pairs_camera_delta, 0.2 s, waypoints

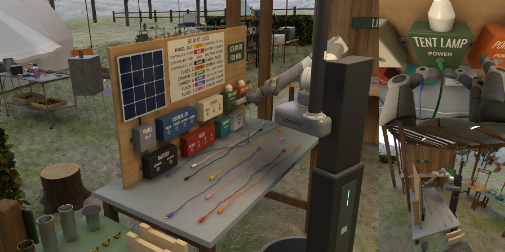R 309 -152 2279, -68 27 69, 62 -28 73, 6, tips 0 -16 158, 30 95 176, 0 13 161, -30 95 176. Base. Camera 851, -4 -94 -33

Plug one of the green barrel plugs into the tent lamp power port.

position x=-9 y=+5 z=+3 rotation rx=-0.2 ry=-0.1 rz=-0.2 grip=-6 thumb thumb_x=+0 thumb_y=+19 thumb_z=-12 index index_x=+0 index_y=+0 index_z=+0 middle middle_x=+0 middle_y=-32 middle_z=-23 ring ring_x=+0 ring_y=+0 ring_z=+0 | base forward=+0 left=+0 turn_left=+0.0
